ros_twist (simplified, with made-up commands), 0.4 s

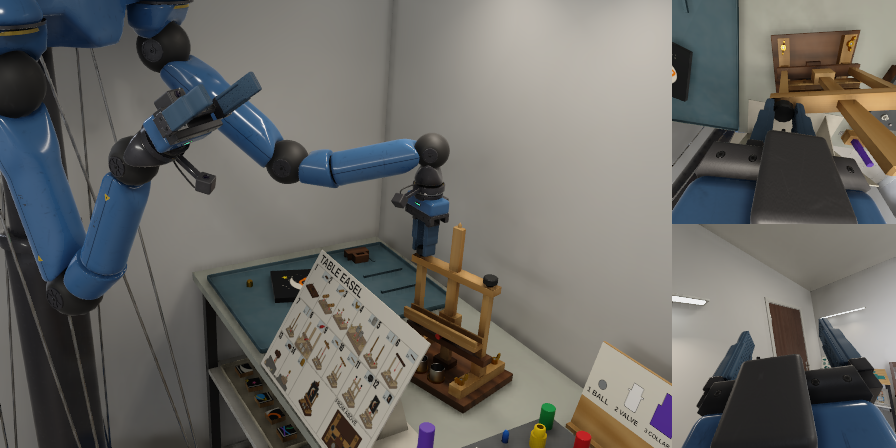R 528 -279 731, 80 -11 59, -14 -99 0, 94. L 670 312 283, 1 0 -100, 78 -62 0, 28. Base. Camera 1005 -1078 943, -34 85 -40, 92 38 3

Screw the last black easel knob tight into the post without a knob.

right_twist: {linear: {x: 0.000, y: 0.000, z: 0.000}, angular: {x: 0.00, y: 0.00, z: 0.00}}
right_gripper: {position: 0.094}
left_twist: {linear: {x: -0.001, y: -0.002, z: 0.000}, angular: {x: 0.00, y: 0.01, z: -2.06}}
left_gripper: {position: 0.000}
cmd_vel: {linear: {x: 0.000, y: 0.000}, angular: {z: 0.000}}
